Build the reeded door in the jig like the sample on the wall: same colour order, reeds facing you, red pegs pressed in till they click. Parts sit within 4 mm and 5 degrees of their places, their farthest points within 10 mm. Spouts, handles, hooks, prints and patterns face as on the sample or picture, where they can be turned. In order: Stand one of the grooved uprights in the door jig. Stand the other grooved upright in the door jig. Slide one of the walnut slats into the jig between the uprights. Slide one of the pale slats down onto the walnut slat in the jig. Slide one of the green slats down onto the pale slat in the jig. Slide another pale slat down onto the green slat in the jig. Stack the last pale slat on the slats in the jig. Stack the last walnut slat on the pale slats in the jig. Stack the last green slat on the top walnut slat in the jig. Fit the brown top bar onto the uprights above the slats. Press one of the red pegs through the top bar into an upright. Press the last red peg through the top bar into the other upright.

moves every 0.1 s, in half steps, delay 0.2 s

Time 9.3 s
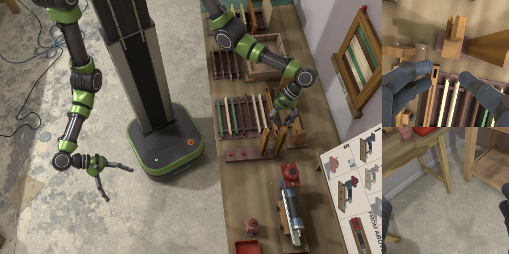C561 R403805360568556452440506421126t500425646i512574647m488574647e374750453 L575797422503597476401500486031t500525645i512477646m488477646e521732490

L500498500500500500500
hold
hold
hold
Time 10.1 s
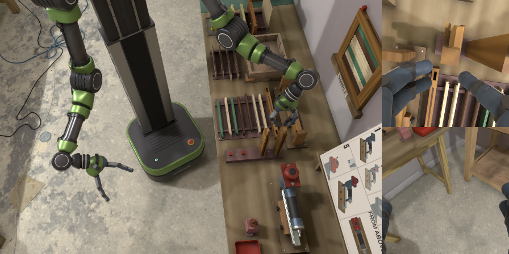C561 R403805360568556452440506421126t500425646i512574647m488574647e374750453 L575797420502597476401499488031t500525645i512477646m488477646e523730488

L500510454
L500508463
L499504478
hold
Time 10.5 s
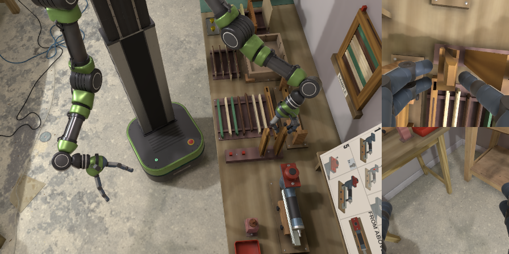C561 R403805360568556452439506421126t500425646i512574647m488574647e374750453 L576799413501597476400499493031t500525645i512477646m488477646e527723481

hold
hold
hold
hold
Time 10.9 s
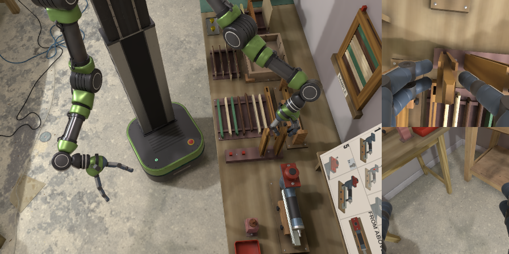C561 R403805360568556452440506421126t500425646i512574647m488574647e374750453 L576799411501597476400499493031t500525645i512477646m488477646e529720479

Lt500496500i500504500m500504500
hold
Lt500495500
Lt500496500i500504500m500504500
L497498504t500496500i500504500m500504500
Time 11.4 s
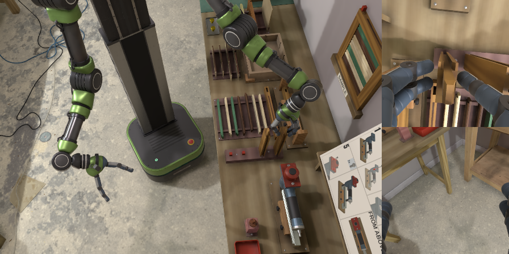C561 R403805360568556452440506421126t500425646i512574647m488574647e374750453 L576799411501597476400499493026t500522645i512479646m488479646e529720479

Lt500496500
Lt500495500i500504500m500504500
Lt500499500i500500501m500500501
Lt500492497i500506498m500506498
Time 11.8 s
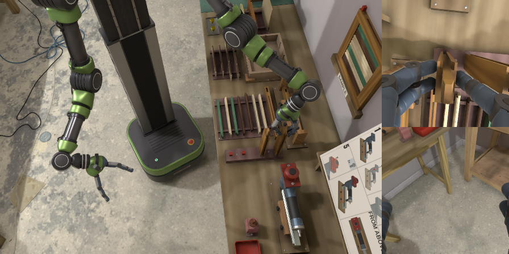C561 R403805360568556452440506421126t500425646i512574647m488574647e374750453 L576799411501597476400500493017t500517646i512483646m488483646e529720479

Lt500483492i500513495m500513495
Lt500478489i500518492m500518492
hold
L497490502i500518493m500518493
L497478502
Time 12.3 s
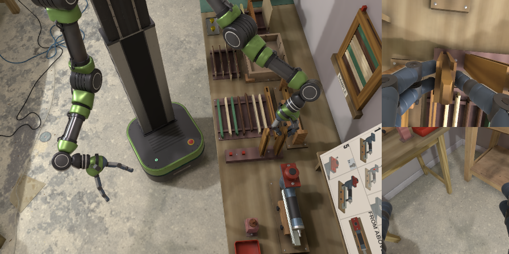C561 R403805360568556452440506421126t500425646i512574647m488574647e374750453 L576800411501597476400499493014t500515644i512484646m488484646e529720479

L497462504
L499446503
L503440501500504496500
L509444500500512491500
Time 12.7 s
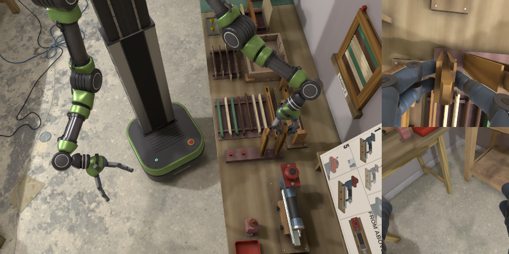C561 R403805360568556452440506421126t500425646i512574647m488574647e374750453 L576796411501597476400500493014t500515644i512484646m488484646e528721479

L519464497500524484500
L529492495501538477500
L535510497499550473500
L534516504497560474500
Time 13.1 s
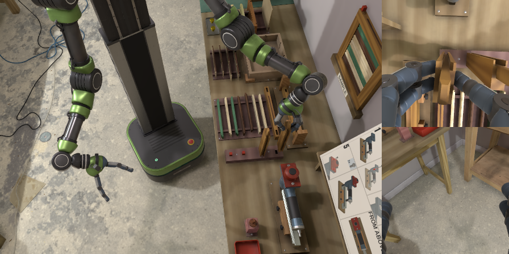C561 R403805360568556452440506421126t500425646i512574647m488574647e374750453 L578788410505597476400505501014t500515644i512484646m488484646e527722480

L530512513496568480500
L525506520496572484500
L521498525496574489500
L515494531496574493500
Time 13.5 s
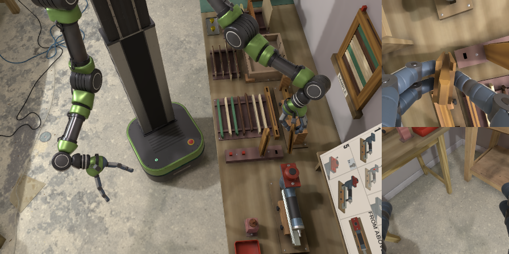C561 R403805360568556453440506421126t500425646i512574647m488574647e374750453 L584791411509596472408519534014t500515644i512484646m488484646e530717476

L511490533498574497500
L508488535499574498500
L508484535500574500500
L506482536501574502500t500481491i500519492m500519492
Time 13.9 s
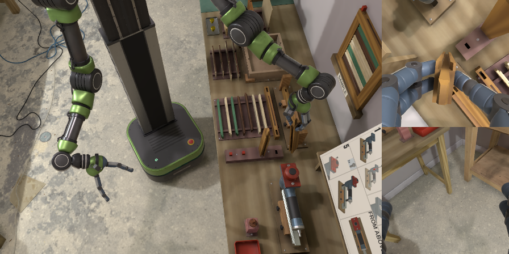C561 R403805360568556452440506421126t500425646i512574647m488574647e374750453 L586791415500595468431523568014t500515644i512484646m488484646e533713475

L504480537501574502500
L504480537501574502500
L503480535503574501500
L505480534505574502500
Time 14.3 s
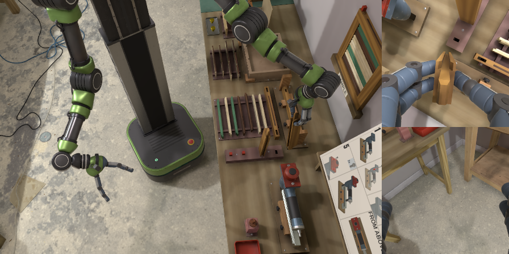C561 R403805360568556452440506421126t500425646i512574647m488574647e374750453 L587788420486595471464523591014t500515644i512484646m488484646e537708474

L504482532505574502500
L505484529505574502500
L507486526504574500500
L508486523505574497500
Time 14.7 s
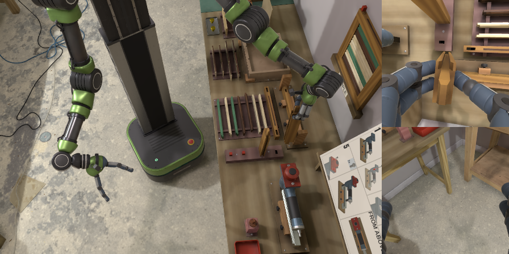C561 R403805360568556452440506421126t500425646i512574647m488574647e374750453 L588786426475595481504521598014t500515644i512484646m488484646e537706473

L510486522507574496500
L512486521507574496500
L512488518507574496500
L513490516506574494500
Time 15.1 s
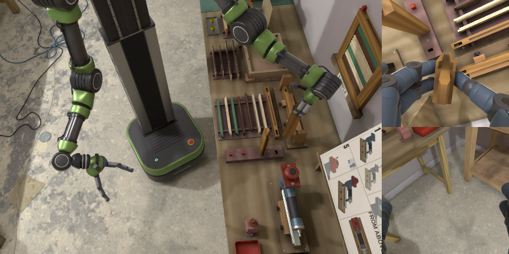C561 R403805360568556452440506421126t500425646i512574647m488574647e374750453 L590784430471595496544518588014t500515644i512484646m488484646e535708472

L514492513506574494500
L517492511505574493500
L518492508504572491500
L518494508503572489500
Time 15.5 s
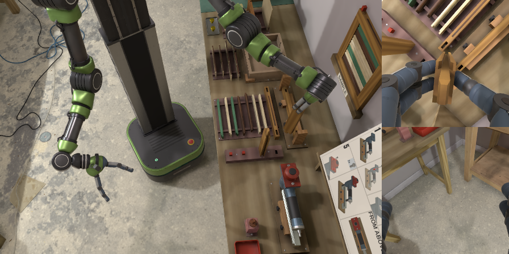C561 R403805360568556452440506421126t500425646i512574647m488574647e374750453 L593783432474596511577513562014t500515644i512484646m488484646e531713473

L522498502503570489500
L526504497503566489500
L529508491502552492500
L527514487502534495500
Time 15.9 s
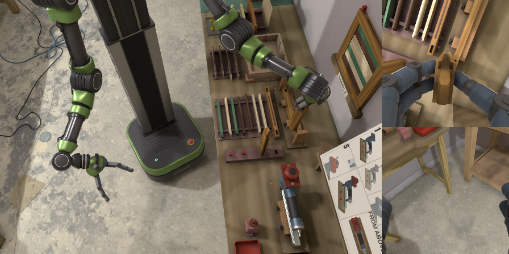C561 R403805360568556452440506421126t500425646i512574647m488574647e374750453 L597782433486597522596508527014t500515644i512484646m488484646e525721476

L520512487
L511508491499506498500
hold
hold
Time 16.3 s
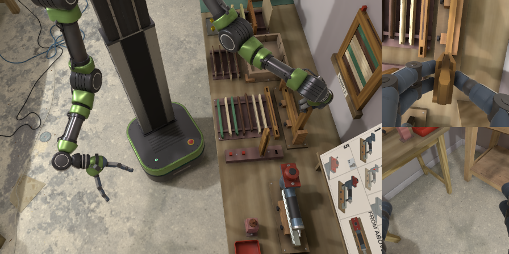C561 R403805360568556452440506421126t500425646i512574647m488574647e374750453 L601785431494597525600505508014t500515644i512484646m488484646e525721476

hold
Lt500482492
hold
hold
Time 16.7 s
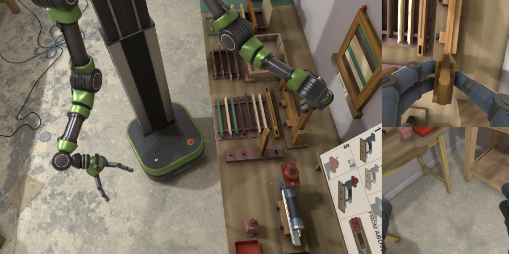C561 R403805360568556452440506421126t500425646i512574647m488574647e374750453 L602785430494597524600504507014t500515644i512484646m488484646e525721476

L497498504
hold
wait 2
L500500500
L503506496
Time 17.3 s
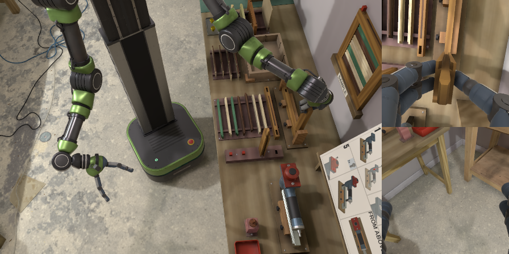C561 R403805360568556452440506421126t500425646i512574647m488574647e374750453 L602785431494597524600504507014t500515644i512484646m488484646e525721476

L503508496
L501508497
L500508500
L498510501
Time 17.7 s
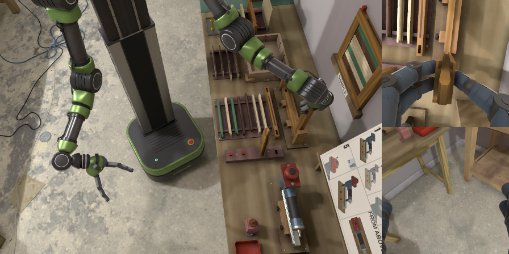C561 R403805360568556452440506421126t500425646i512574647m488574647e374750453 L602786430494597524600504507014t500515644i512484646m488484646e526720475

L497514504
L496518505
L496522505497498499500
L497524506i500519491m500520491
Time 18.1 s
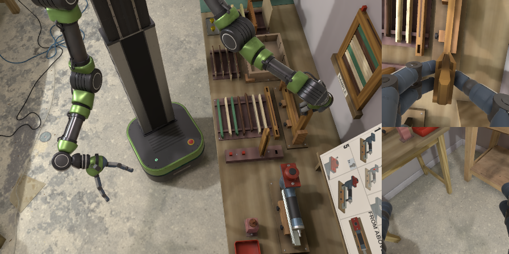C561 R403805360568556452440506421126t500425646i512574647m488574647e374750453 L602789430494597524600504507014t500515644i512484646m488484646e526719474

L497522506
L497516506499500498500
L497510504
hold
